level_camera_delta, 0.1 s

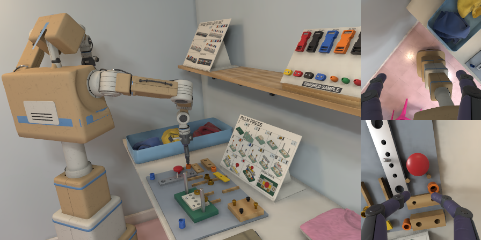R -31 656 1365, -1 100 -1, -8 1 100, 38, tips 0 -28 146, 0 27 146. L -549 245 1656, 0 100 0, 90 0 -43, 126, tips 0 75 146, 0 -74 147. Base. Camera 1497, -3 30 95, 99 10 0

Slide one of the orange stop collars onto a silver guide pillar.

R502515527501497499501t500499500i500500500 L500500500500500500500 B500500500
